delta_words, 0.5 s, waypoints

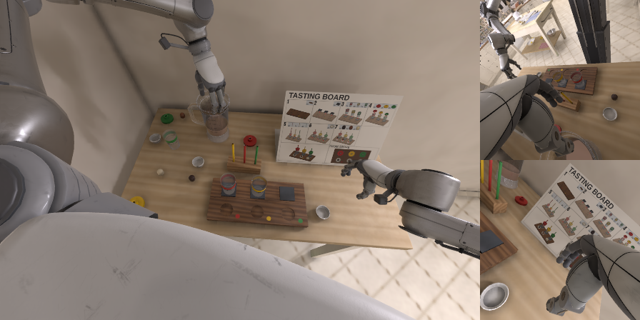R 382 592 266, 0 100 0, -16 0 99, 69, tips 12 8 134, 26 93 136, 7 93 135, -11 44 71. L -108 446 508, -14 99 8, -63 -16 76, 73, tips 11 -6 134, 25 -96 135, 7 -95 136, -11 -43 71. Base. Head 21 58. Camera 726, 0 85 52, 100 0 0

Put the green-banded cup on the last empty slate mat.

R right 0 open 1t500500500i500500500m500500500r500500499 L left 91 up 2 away 29 tipaway 1 cw 25 tipright 7 close 1t500500500i500500500m500500500r500500500 B500500500 E499499
